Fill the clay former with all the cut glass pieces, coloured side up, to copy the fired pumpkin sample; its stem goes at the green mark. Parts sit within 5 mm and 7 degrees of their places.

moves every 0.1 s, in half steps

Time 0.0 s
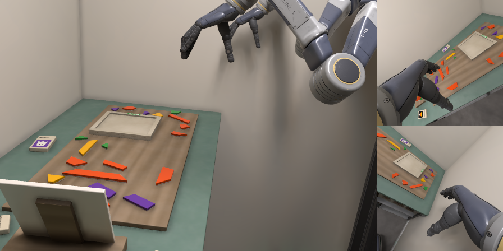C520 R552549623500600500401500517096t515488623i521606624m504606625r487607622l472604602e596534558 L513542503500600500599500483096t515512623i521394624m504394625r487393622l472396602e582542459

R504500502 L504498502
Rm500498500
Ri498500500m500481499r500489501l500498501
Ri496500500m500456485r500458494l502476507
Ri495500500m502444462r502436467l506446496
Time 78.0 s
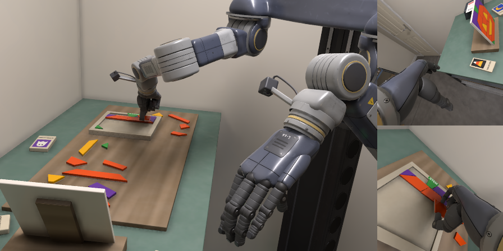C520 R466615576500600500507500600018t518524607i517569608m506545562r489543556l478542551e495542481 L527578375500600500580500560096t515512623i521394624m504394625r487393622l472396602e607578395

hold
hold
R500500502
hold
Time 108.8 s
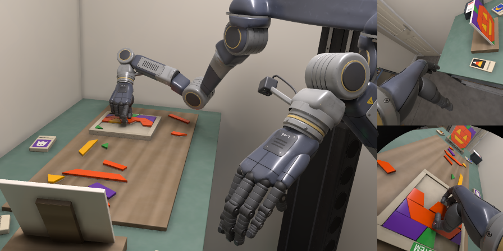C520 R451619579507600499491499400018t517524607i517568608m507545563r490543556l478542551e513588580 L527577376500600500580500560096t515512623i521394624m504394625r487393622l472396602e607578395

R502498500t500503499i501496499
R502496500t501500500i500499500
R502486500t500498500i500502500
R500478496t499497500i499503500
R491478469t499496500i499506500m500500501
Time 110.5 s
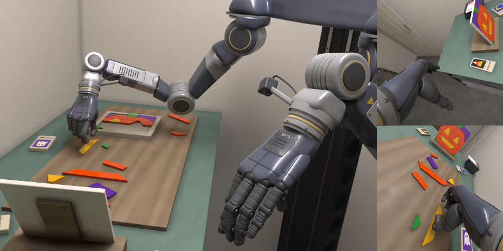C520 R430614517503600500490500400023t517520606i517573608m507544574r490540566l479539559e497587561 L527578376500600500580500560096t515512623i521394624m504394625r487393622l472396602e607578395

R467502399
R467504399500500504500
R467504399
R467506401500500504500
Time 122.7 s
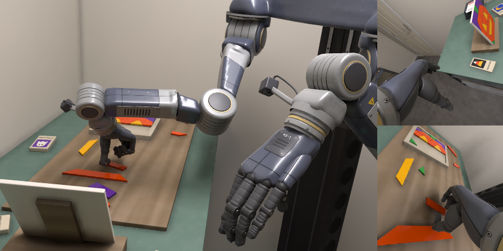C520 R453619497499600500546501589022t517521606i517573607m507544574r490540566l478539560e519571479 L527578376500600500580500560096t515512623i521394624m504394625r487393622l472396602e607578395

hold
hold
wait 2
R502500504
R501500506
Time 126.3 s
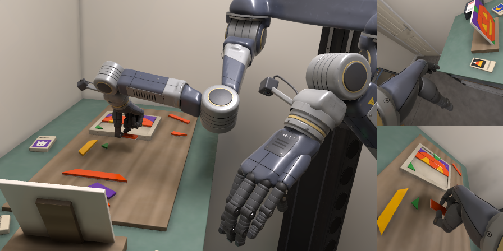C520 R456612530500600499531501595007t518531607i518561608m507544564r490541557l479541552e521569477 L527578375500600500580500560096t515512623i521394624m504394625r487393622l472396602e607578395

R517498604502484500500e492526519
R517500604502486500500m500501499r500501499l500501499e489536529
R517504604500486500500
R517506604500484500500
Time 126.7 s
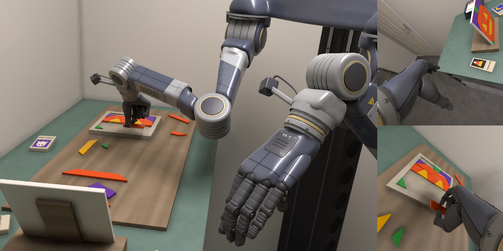C520 R459612553500600499520501598008t518531607i518561608m506545563r490542556l478542551e518576482 L527578375500600500580500560096t515512623i521394624m504394625r487393622l472396602e607577395

R515510600502484500500
R513514581502488502500
R511518557500492502500
R507512531
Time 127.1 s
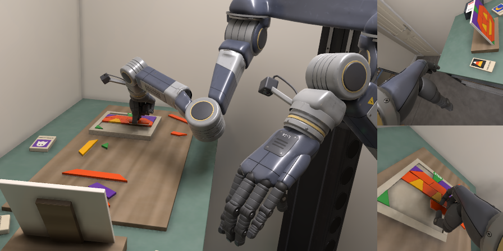C520 R461616568500600499512501599008t518531607i518561608m506546563r490542556l478542551e514580489 L527578376500600500580500560096t515512623i521394624m504394625r487393622l472396602e607578395

hold
R500498500502500500500
R500500500
hold
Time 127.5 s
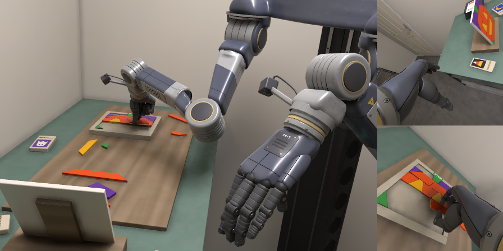C520 R461616569500600500512500599008t518531607i518561608m506546563r490542556l478542551e514581489 L527578375500600500580500560096t515512623i521394624m504394625r487393622l472396602e607578395

R502500502
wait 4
R502500500
R502500498
hold
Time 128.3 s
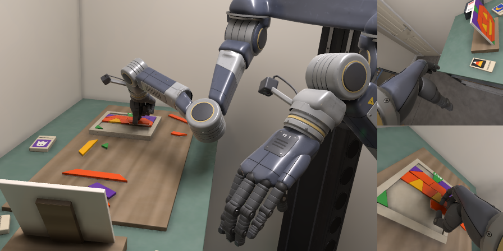C520 R461616568500600500512500599008t518531607i518561608m506546563r490542556l478542551e515581489 L527578376500600500580500560096t515512623i521394624m504394625r487393622l472396602e607577395

hold
hold
R501504512498500502500
R502510520498500504500
R502508518498502504500
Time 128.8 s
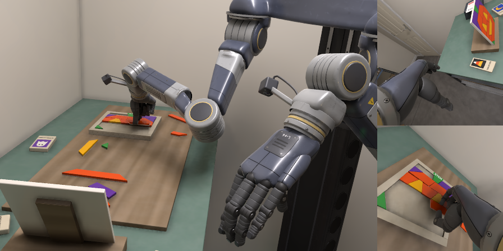C520 R461617570499600499512501599008t518531607i518561608m506545563r490542556l478542551e514582490 L527578375500600500580500560096t515512623i521394624m504394625r487393622l472396602e607577395

R503506508
R502508502
R502512502
R502510504
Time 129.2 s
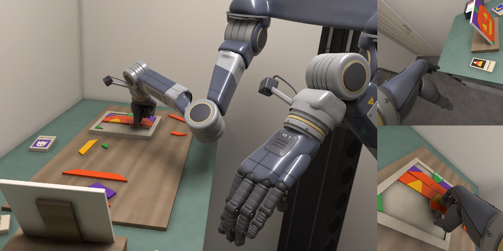C520 R461619571498600499513501599008t518531607i518561608m506545563r490542556l478542551e514582491 L527578376500600500580500560096t515512623i521394624m504394625r487393622l472396602e607577395

R503504506
hold
R504500502
hold
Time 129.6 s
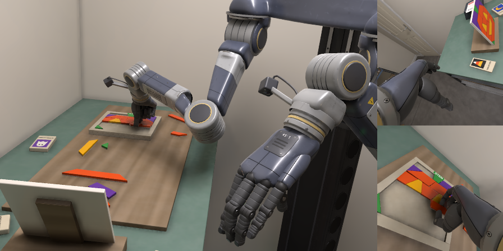C520 R462619572498600499513501599008t518531607i518561608m506545563r490542556l478542551e514583491 L527578376500600500580500560096t515512623i521394624m504394625r487393622l472396602e607577395

hold
R502498502t500503499i501495498r500501500
R502496502t500501499i500498499
R502488502t500499500i500501500r500499500
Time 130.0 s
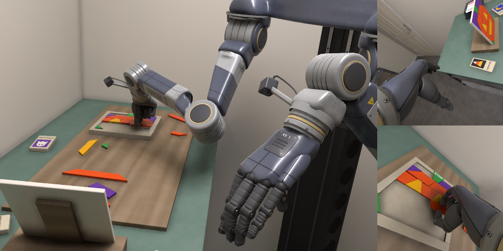C520 R462619572498600499513501599008t518531607i518561608m506545563r490543556l478542551e514583491 L527578376500600500580500560096t515512623i521394624m504394625r487393622l472396602e607577395

R504480504t500498500i500503500r500499500e489488493
R520476518500508500500t500496501i500504500
R539480536500520500500t500497500i499504500m500499503r500499502l500499502
R552486549500528500500m500498507r500499504l500499503
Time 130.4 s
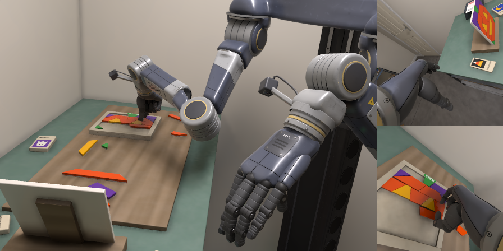C520 R467614577498600499522501597013t517527607i518566608m506545564r490541557l478541552e511581491 L527578375500600500580500560096t515512623i521394624m504394625r487393622l472396602e607578395

R559494556500530498500t500500499m500498507l501498506
R563498558500532498500m500499507r500499506l500499504
R563500558500532498500m500500505l500500503
R563500558500532498500r500500504l500500502e463496531
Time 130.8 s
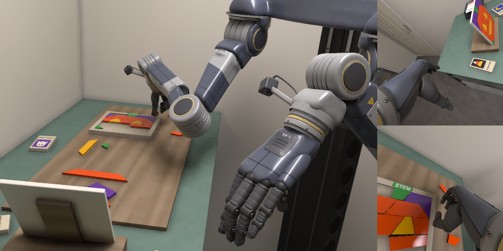C520 R481614590499600500545501589013t517527607i517566608m506543573r490540563l478540557e504581496 L527578376500600500580500560096t515512623i521394624m504394625r487393622l472396602e607578395

R563504558500532500500m500500502r500500502e461496535
R563508558500532500500r500500502
R561512556500530498500l500500501
R548518545500524498500
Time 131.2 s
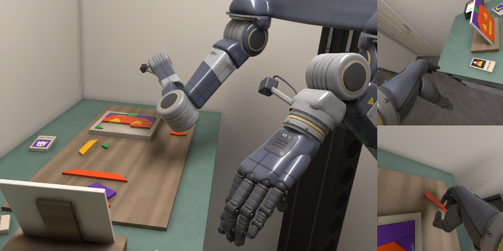C520 R494616602499600499564501576013t517527607i517566608m506543574r490540566l478540558e496581506 L527578376500600500580500560096t515512623i521394624m504394625r487393622l472396602e607578395

R533524531500518500500
R519516516l501499501
hold
hold
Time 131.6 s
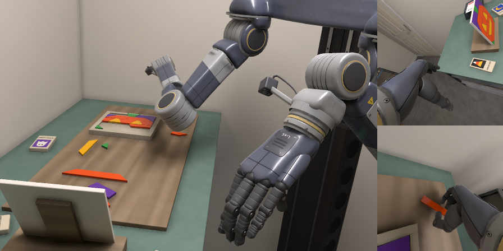C520 R497619605499600499569501573013t517527607i517566608m506543574r490540566l479539559e494582510 L527578376500600500580500560096t515512623i521394624m504394625r487393622l472396602e607578395

hold
hold
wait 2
R499510510500502498500
R498518520
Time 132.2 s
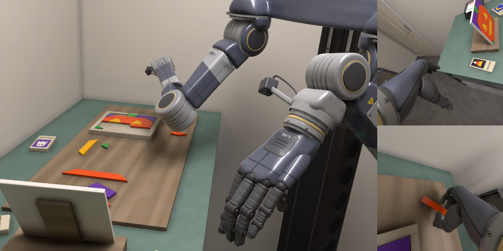C520 R496620605500600500569500572013t517527607i517566608m506543574r490540566l479539559e494583510 L527578376500600500580500560096t515512623i521394624m504394625r487393622l472396602e607578395

R498522518
R499520510
hold
R502502500
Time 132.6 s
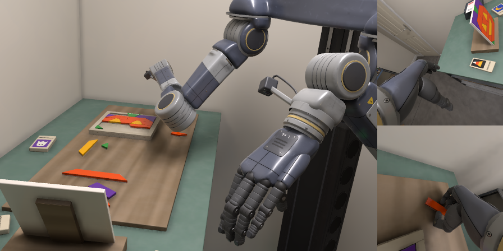C520 R496624608500600500569500572013t517527607i517566608m506543574r490540566l479539559e494584512 L527577376500600500580500560096t515512623i521394624m504394625r487393622l472396602e607578395

hold
hold
Rt500504500i501495500
Rt500505500
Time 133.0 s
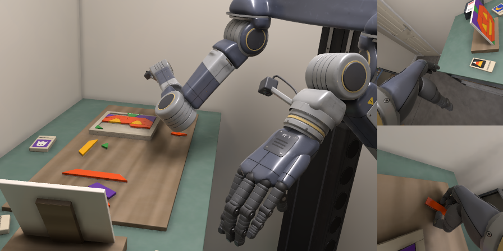C520 R496624608500600500569500572010t517529607i518564608m506543574r490540566l479539559e494584512 L527578376500600500580500560096t515512623i521394624m504394625r487393622l472396602e607578395

Ri501495500
Rt500503500i500495500
Rt500499499i500498499
Rt500501498i500496498m500500499r500500499l500500499
Rt500504497i501495496m500500497r500500497l500500497
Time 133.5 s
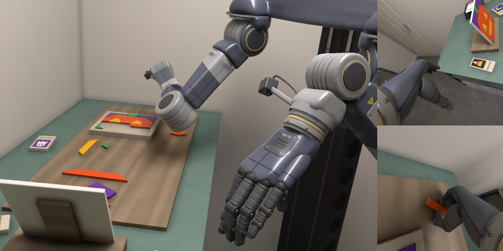C520 R496624608500600500569500572008t517530607i518561608m507543574r490540566l479539559e494584512 L527578376500600500580500560096t515512623i521394624m504394625r487393622l472396602e607578395

Rt501506497i501495497l501500497
Rt500507497i501493497m500500497r500500497
R502494502m500500497r500500497l501501498
R502486502t500506497m500500497l500500498
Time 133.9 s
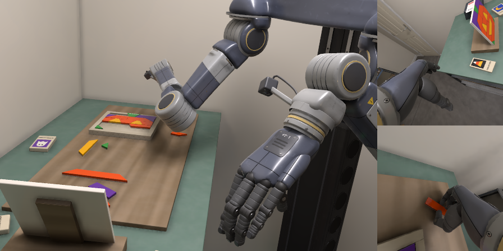C520 R496623608500600500569500572007t517531607i518562608m507543570r490540562l479539556e494584512 L527578376500600500580500560096t515512623i521394624m504394625r487393622l472396602e607578395

R500476500m500500497r500500497l500500498
R496466498m500500497r500500497l500500498
R479460486500494500500e489482485
R456460474500486500500m500500497r500501498l500501498e497480472
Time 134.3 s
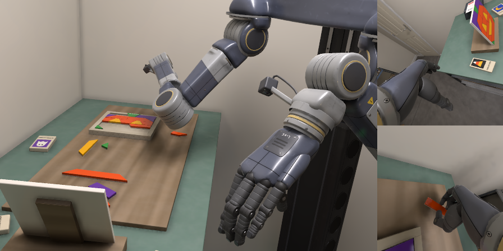C520 R494616606500600500568500573007t517531607i518562608m507543566r491540559l479540553e492581511 L527577376500600500580500560096t515512623i521394624m504394625r487393622l472396602e607578395

R434470458500478500500e508484461
R418480448500474500500e514488457
R411488446500472500500m500501498r499501499l500501499e516490461
R411492446500472500500e515490467
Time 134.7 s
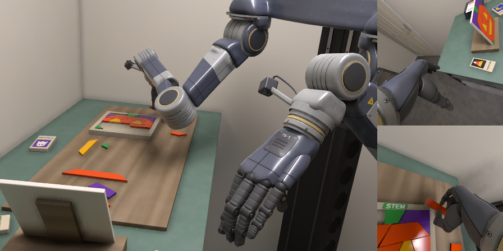C520 R477611595500600500553500585007t517531607i518562608m507543564r490541558l479541552e495578503 L527578376500600500580500560096t515512623i521394624m504394625r487393622l472396602e607578395

R413496446500472500500e513490471
R413498446500472500500m500501500r500501499l500501499e508488477
R411500446498472500500
R411502446498472502500
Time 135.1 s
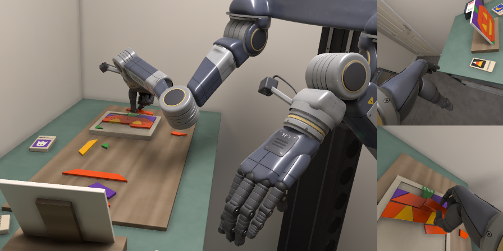C520 R457611583501600500534499594008t517531607i518562608m507545563r490542556l478542551e497576498 L527577376500600500580500560096t515512623i521394624m504394625r487393622l472396602e607578395

R413506446500472502500r500502499
R414510448500474502500e497490492
R432516458500478500500e494490495
R452518472500484500500
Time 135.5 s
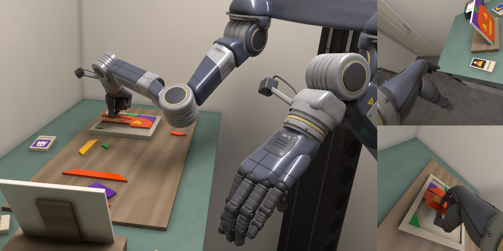C520 R439613571501600501515499599008t517531607i518562608m507545563r490543556l478542551e496574496 L527578376500600500580500560096t515512623i521394624m504394625r487393622l472396602e607578395

R477512486
R494504497
hold
hold
hold
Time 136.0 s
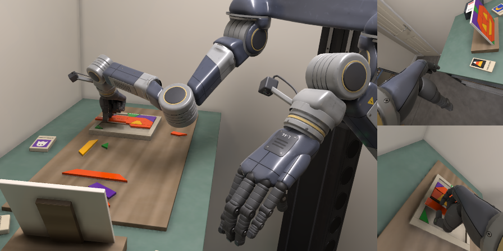C520 R436615569501600501512499599008t517531607i518562608m507545563r490543556l478542551e496574496 L527578376500600500580500560096t515512623i521394624m504394625r487393622l472396602e607578395

hold
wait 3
R509500509
R515504515
R514508517
